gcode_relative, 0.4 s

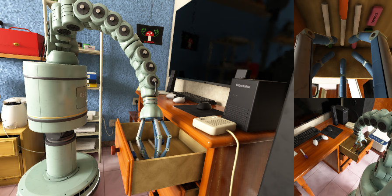R 546 -305 66, 14 -45 -88, 81 -45 36, 46, tips 0 -31 191, 29 -9 192, 16 23 191, -16 23 191, -26 -9 191. Camera 509 -774 383, -1 98 -20, 100 3 8

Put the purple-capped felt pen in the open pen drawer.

G91 G1 X-5.2 Y19.8 Z79.8 A-0.6 B0.2 C2.0 S47.4
M100 (little) -0.9 -0.2 -0.2
